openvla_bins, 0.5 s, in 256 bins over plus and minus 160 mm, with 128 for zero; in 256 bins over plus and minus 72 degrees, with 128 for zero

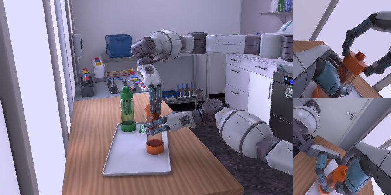R 32 35 1155, 4 95 30, 12 29 -95, 53, tips 21 22 153, 30 95 154, 5 97 154. L 28 113 1177, -76 21 61, 57 -24 79, 54, tips 27 -20 153, 31 -93 154, 4 -95 155. Camera 576, -5 -96 -29

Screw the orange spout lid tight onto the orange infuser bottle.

128 130 126 131 195 148 83 128 128 128 128 128 128 128 128 128 128 128 128 128 128 128 84 128 128 128 128 128 128 128 128 128
